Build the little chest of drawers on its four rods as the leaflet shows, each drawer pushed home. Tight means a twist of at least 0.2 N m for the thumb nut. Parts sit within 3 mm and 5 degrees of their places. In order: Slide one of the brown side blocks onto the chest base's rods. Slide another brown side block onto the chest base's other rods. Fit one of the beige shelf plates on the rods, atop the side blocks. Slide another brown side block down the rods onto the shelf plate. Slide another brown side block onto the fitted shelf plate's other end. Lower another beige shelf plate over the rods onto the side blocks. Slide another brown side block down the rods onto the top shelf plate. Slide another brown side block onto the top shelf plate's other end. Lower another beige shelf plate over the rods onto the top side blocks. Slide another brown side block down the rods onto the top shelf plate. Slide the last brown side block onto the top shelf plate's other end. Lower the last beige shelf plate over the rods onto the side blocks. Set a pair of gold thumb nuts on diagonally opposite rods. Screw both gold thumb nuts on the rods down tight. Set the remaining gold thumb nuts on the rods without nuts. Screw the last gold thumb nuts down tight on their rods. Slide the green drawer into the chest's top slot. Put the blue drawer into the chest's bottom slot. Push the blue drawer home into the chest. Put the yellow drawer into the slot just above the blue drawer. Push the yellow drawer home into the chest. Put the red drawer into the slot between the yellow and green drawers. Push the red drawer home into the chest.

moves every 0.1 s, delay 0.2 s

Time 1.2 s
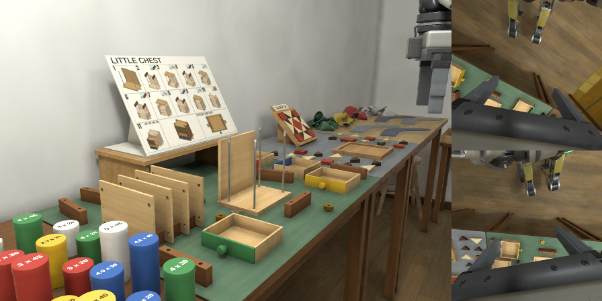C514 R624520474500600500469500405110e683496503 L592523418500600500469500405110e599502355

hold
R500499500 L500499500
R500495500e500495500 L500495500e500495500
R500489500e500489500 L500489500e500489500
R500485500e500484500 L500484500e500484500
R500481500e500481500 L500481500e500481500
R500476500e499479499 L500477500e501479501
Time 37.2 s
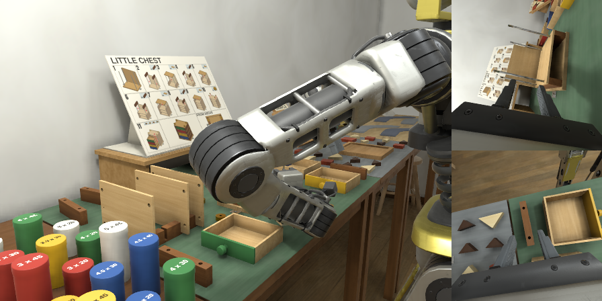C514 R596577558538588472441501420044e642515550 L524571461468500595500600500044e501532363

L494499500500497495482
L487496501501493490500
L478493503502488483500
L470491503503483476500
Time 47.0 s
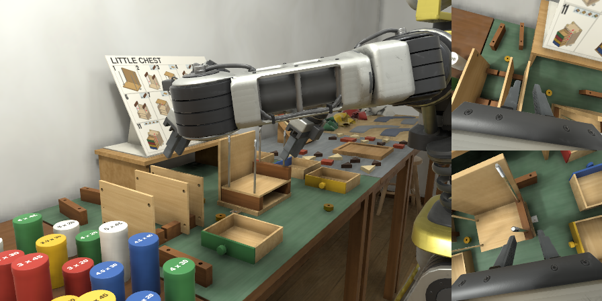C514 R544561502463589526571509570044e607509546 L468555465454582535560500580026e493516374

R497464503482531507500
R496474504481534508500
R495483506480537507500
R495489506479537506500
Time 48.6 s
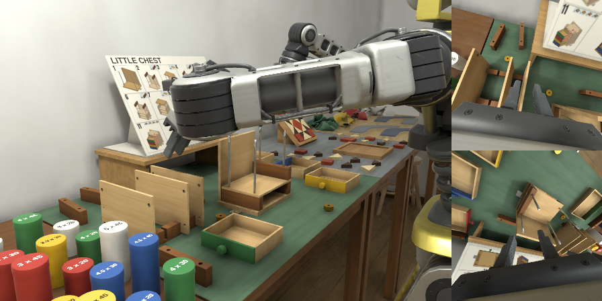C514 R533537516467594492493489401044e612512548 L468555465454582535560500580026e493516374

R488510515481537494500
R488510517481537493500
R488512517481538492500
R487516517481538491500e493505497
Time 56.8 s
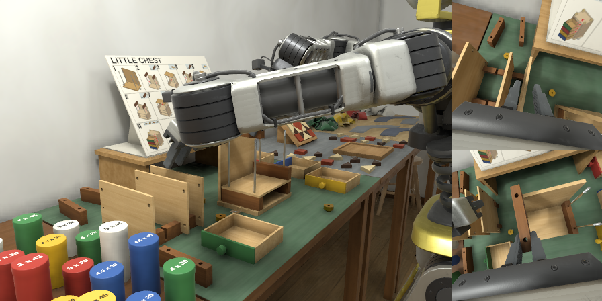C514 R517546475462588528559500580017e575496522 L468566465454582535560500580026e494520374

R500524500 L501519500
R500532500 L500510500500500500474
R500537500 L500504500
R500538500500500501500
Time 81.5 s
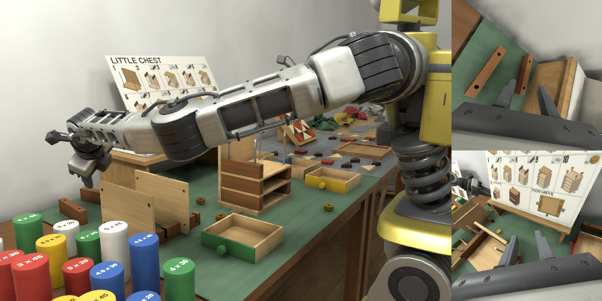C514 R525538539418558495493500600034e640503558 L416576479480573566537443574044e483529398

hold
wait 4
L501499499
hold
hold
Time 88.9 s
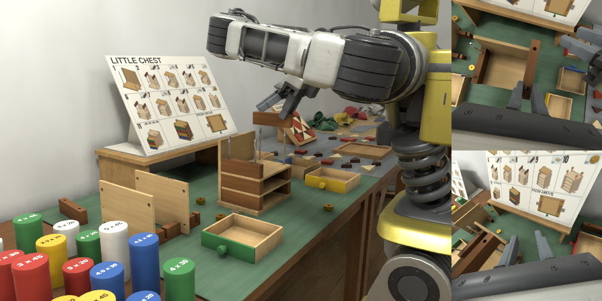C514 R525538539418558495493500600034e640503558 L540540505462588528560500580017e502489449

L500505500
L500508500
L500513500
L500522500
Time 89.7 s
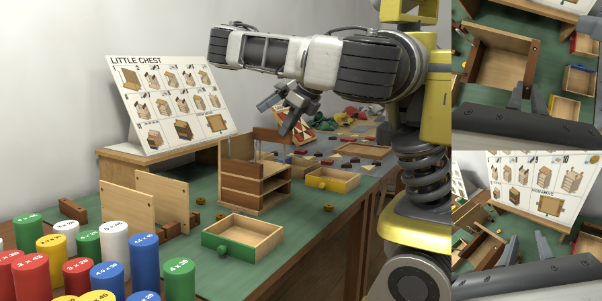C514 R525538539418558495493500600034e640503558 L540555505462588528560501580017e502497450

L500524499
L500515499
L500507500500500500517
hold
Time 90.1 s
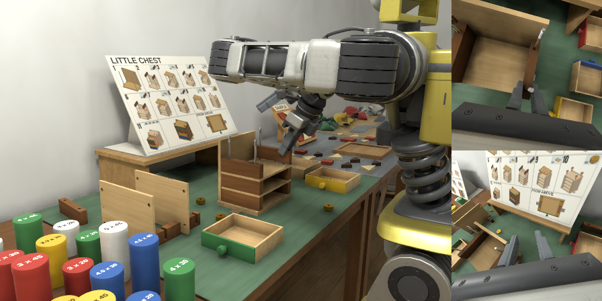C514 R525538539418558495493500600034e640503558 L540566505462588528560501580017e502503451

hold
L500500500
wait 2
L503494498
L505487495
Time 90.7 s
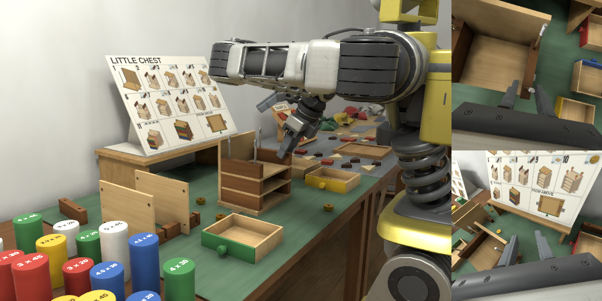C514 R525538539418558495493500600034e640503558 L541566505462588528560501580034e502503451

L506478486
L505473476500500500492
L500472464501500501500
L492474455501500502500e483473478
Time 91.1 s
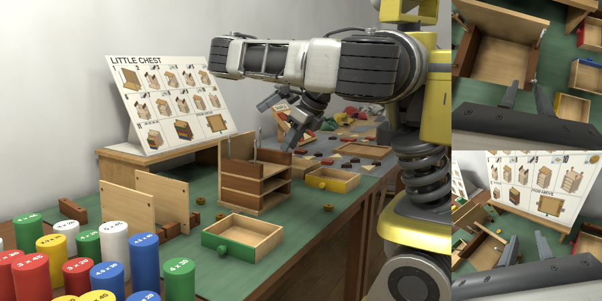C514 R525538539418558495493500600034e640503558 L543556497462588528560500580026e501498450

L482476455501500502500e480467469
L473477462501500502500e478474462
L461478476501500502500
L451481488
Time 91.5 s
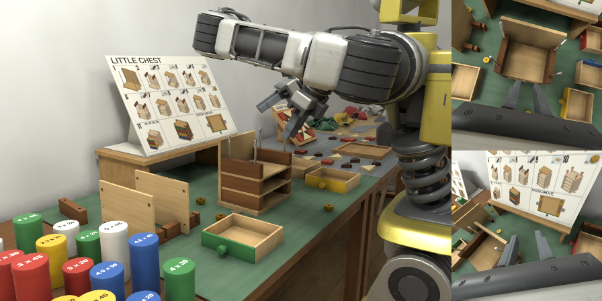C514 R525538539418558495493500600034e640503558 L536546481459586531560500580026e493487437

L444488492501500501500
L441496491501500502500
L442504486
L444510481501500501500e490522437
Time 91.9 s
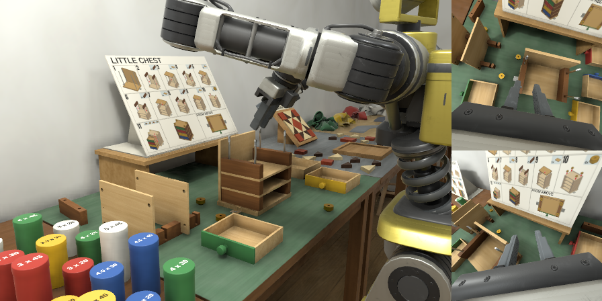C514 R525538539418558495493500600034e640503558 L513541475458585532560500580026e482487410

L446514475501500501500
L448515471501500502500
L449516471
L449517473501500502500
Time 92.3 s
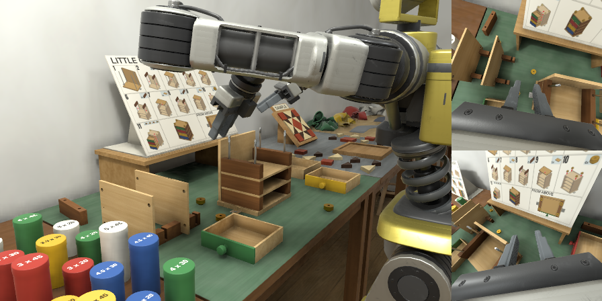C514 R525538539418558495493500600034e640503558 L489546464457584533561500580026e481496382

L449516482
L451515491501500501500
L462511497
L475507500
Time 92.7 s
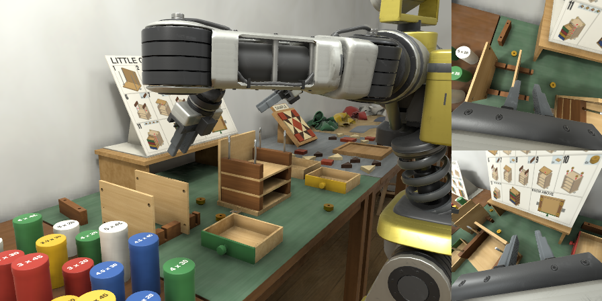C514 R525538539418558495493500600034e640503558 L467554456455583534561500579026e486502365

L488503501
hold
hold
hold
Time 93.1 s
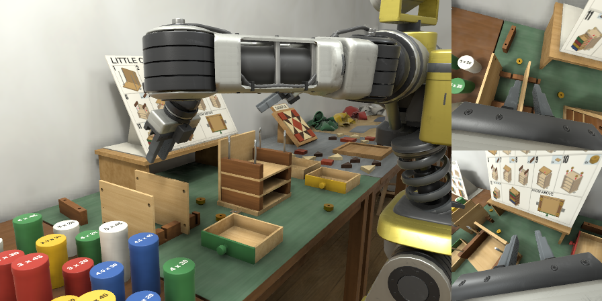C514 R525538539418558495493500600034e640503558 L460556456455582534561500579026e486502365

hold
hold
L501500501
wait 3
L500507499501499501500
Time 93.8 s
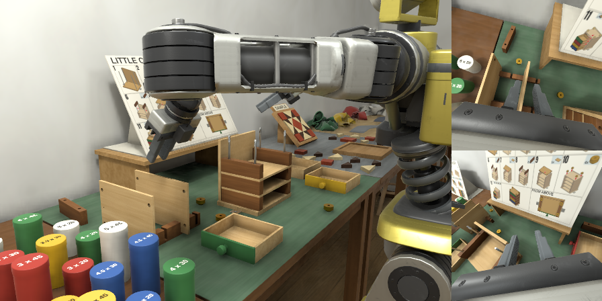C514 R525538539418558495493500600034e640503558 L460556456455582534561500579026e486502365

L501515499
L501526499
L500533500e498508504
L500533500e498508505
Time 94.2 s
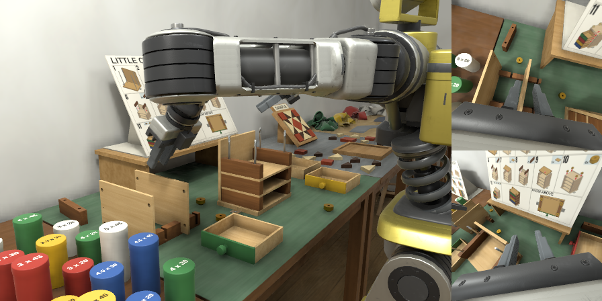C514 R525538539418558495493500600034e640503558 L460562456454582535560500580026e486505365

L500527500e498507506
L500518500e499507504
L500510500e499503503
L500504500e500502500
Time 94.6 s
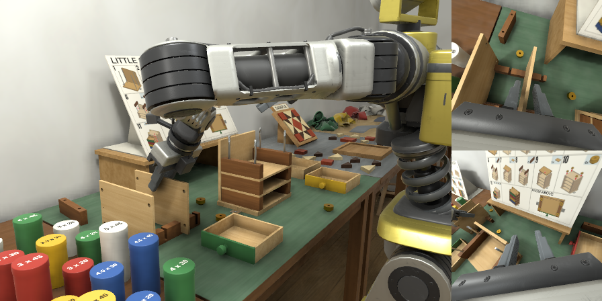C514 R525538539418558495493500600034e640503558 L460574456454582535560500580026e485508368

Le500500500
hold
L500500500500500500474
hold
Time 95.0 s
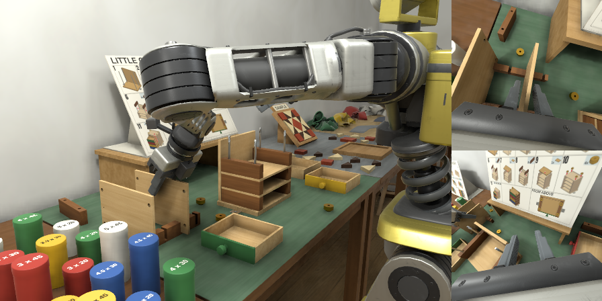C514 R525538539418558495493500600034e640503558 L460575456454582535560500580026e485508368

hold
hold
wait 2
R506504496 L500494500
R513509491 L500487500
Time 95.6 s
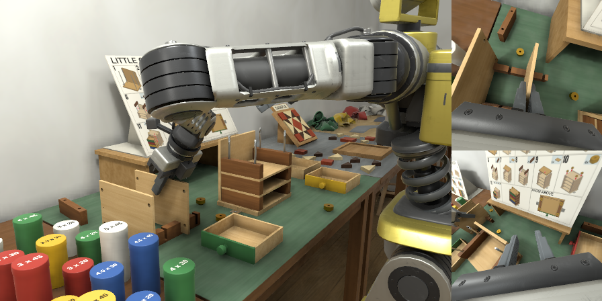C514 R525538539418558495493500600034e640503558 L460575456454582535560500580005e485508368

R523514486500501500500 L501472500
R529518482 L500459500
R525516483 L501449501
R516511489 L503445502499502502500
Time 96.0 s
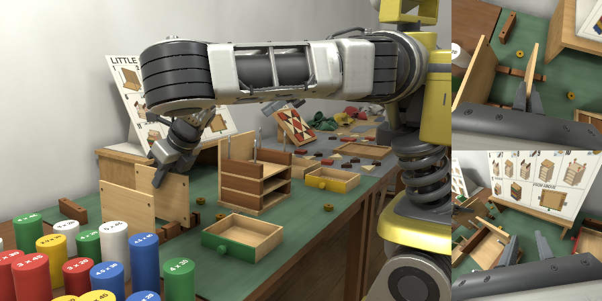C514 R533543535418558496494500600034e649505555 L460566455454582535560500580005e486504366

R508506495 L510450507498507509500
R503502498 L518458514498512517500
L526467526497517525500
L530475536497522531500e490489535
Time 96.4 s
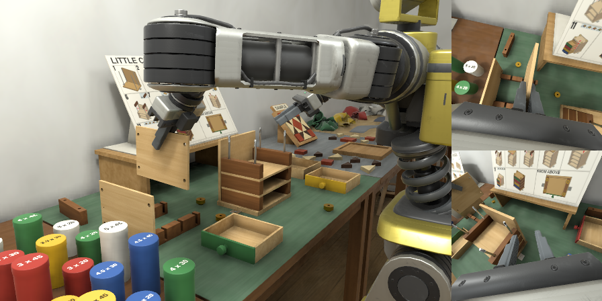C514 R539547531418557496494500600034e653506553 L464544458449578537565507575005e486498366

L530482545496524534500
L530485551496524534500
L535488551496524532500
L540489547496524532500
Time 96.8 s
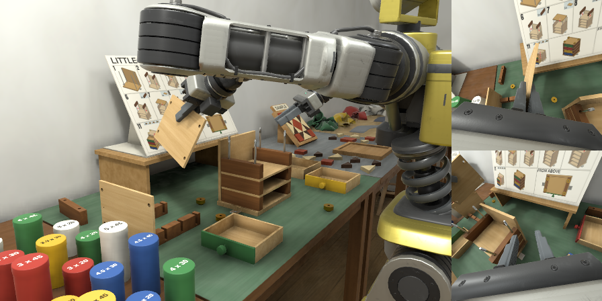C514 R539547530418558496494500600034e653506553 L476534475432552552574546550005e480495386

L546488542497524532500
L551489536497523532500
L553496527496523532500
L554506516496522530500e512495542
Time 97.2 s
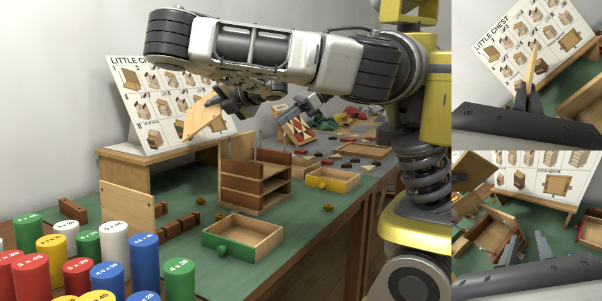C514 R539547530418558496494500600034e653506553 L494529495437523574555581521005e481493409

L551518501497520527500
L546528490497517524500
L536532484498514519500
L527531483499510513500e502531512
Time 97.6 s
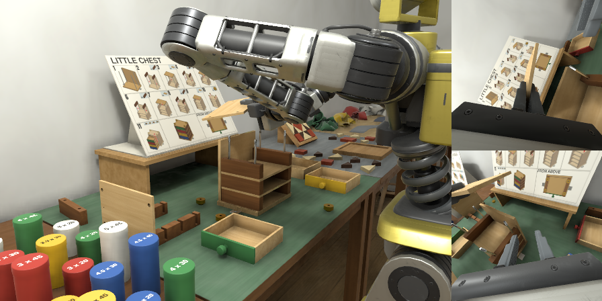C514 R539547530418558495494500600034e653506553 L517534500457504590517598503005e486494426

L516523488499506507500e498531500
L507513495499502503500e499521497
L502506499e498509497
hold
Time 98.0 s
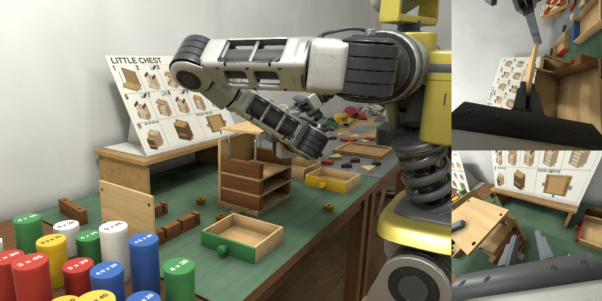C514 R539547530418558495494500600034e653506553 L528545494469500595500600500005e486506429

hold
hold
hold
hold
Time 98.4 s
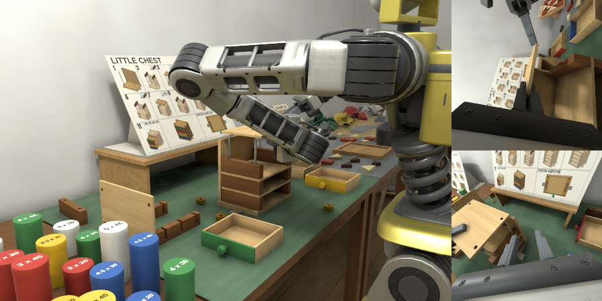C514 R539547530418558495494500600034e653506553 L528546494469501595500600500005e486506429

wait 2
L500501500501500500500
L499502501e499509495
L499503501e497509493
L500504500e496508493
L500507499e499511495
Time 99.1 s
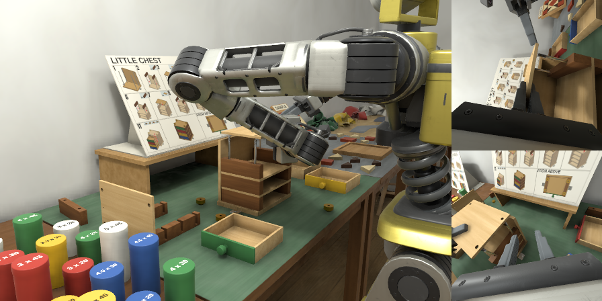C514 R539547530418558495494500600034e653506553 L528547494469500595500600500005e485509427

L500512500
R500500500 L500521500e501522495
L501528500e501530491
L500527499e502528490
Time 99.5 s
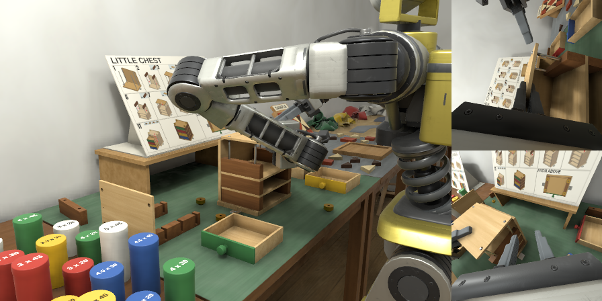C514 R539547530418558495494500600034e653506553 L528553494469500595500600500005e485516425

L500522500e502523490
L500514500e501515492
L500507500500501500515
hold
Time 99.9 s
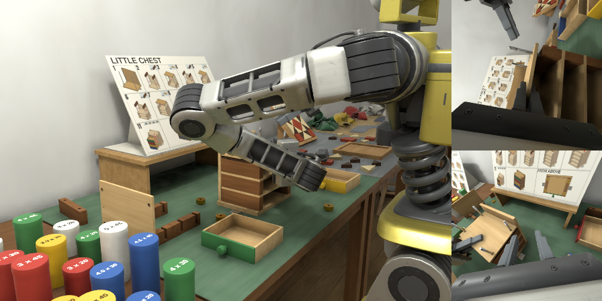C514 R539547530418558495494500600034e653506553 L528562494469500595500600501005e486526421

hold
hold
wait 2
R497501508496506500510 L501500494
R494501519492513500500 L504500488e499509488
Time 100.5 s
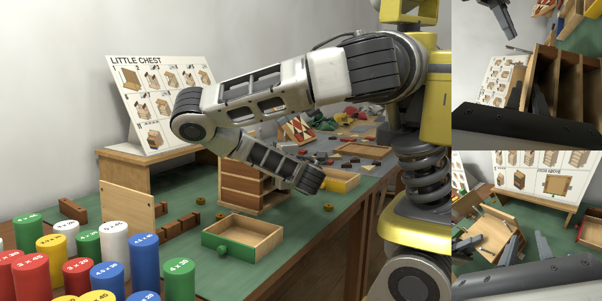C514 R539547530418558495494500600034e653506553 L528563494470500595500600501020e486526421

R489501532486521499500 L507501479e499516479
R485502544480529499500 L509501470e500519473
R484503550478534499500 L508501468501499499500e501519472
R485503549478534499500 L505501479501498498500e502514482
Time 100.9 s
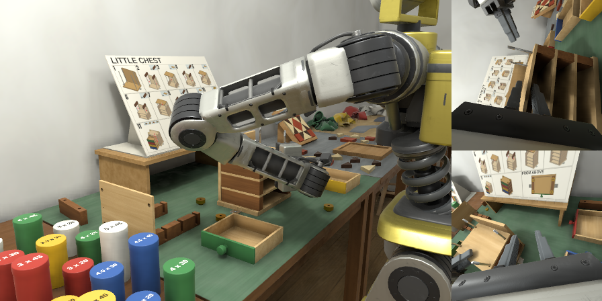C514 R534548544420559508525520595040e648506555 L531563485470500595500600500020e486532413

R491501531486522500500 L502501492
R497500511
hold
hold
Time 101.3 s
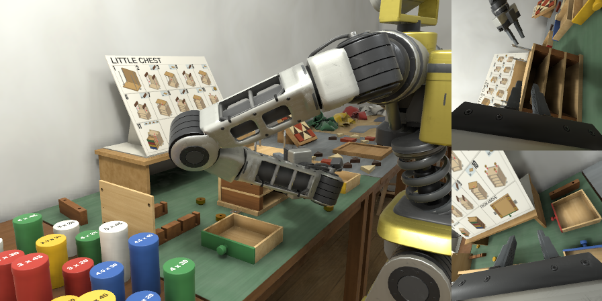C514 R530549557425563521553538575044e642507557 L532563480468500595502600501020e486535408

hold
hold
R498501507497505499500 L496499495500501500500e498499486
R495501516492512499500 L490500487e496498470
R490502529486520499500e482496505 L483501477500500500500e496497450
